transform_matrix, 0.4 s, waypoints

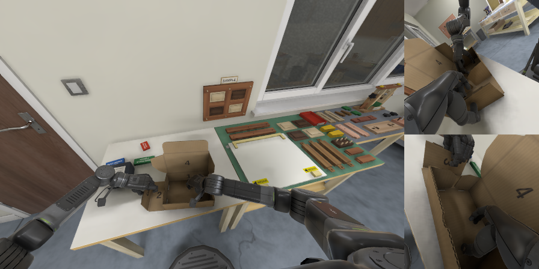R 394 -26 17, 1 0 -100, 81 59 0, 59, tips 15 10 124, 24 85 125, 6 84 125, -10 40 66, -21 39 60. L 408 194 45, -1 -29 -96, 7 96 -29, 20, tips 16 -22 107, 17 -72 108, 6 -43 74, -10 -40 65, -21 -39 60. Base. Camera 71 -11 707, 73 -11 -67, -15 -99 0
right matrix: -0.592 0.806 0.005 0.394 0.806 0.592 -0.001 -0.026 -0.004 0.004 -1.000 0.017; gripper: 0.059; thumb: 0.015 0.010 0.124; index: 0.024 0.085 0.125; middle: 0.006 0.084 0.125; ring: -0.010 0.040 0.066; little: -0.021 0.039 0.060
left matrix: -0.997 0.072 -0.006 0.408 0.071 0.956 -0.286 0.194 -0.014 -0.286 -0.958 0.045; gripper: 0.020; thumb: 0.016 -0.022 0.107; index: 0.017 -0.072 0.108; middle: 0.006 -0.043 0.074; ring: -0.010 -0.040 0.065; little: -0.021 -0.039 0.060
base: 0.000 0.000 0.000

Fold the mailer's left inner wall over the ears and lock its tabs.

right matrix: -0.589 0.808 -0.004 0.389 0.808 0.589 -0.007 -0.031 -0.003 -0.008 -1.000 0.003; gripper: 0.070; thumb: 0.016 0.000 0.124; index: 0.024 0.084 0.125; middle: 0.006 0.085 0.126
left matrix: -0.997 0.078 -0.015 0.405 0.080 0.976 -0.201 0.151 -0.001 -0.202 -0.979 0.090; gripper: 0.021; ring: -0.010 -0.040 0.068
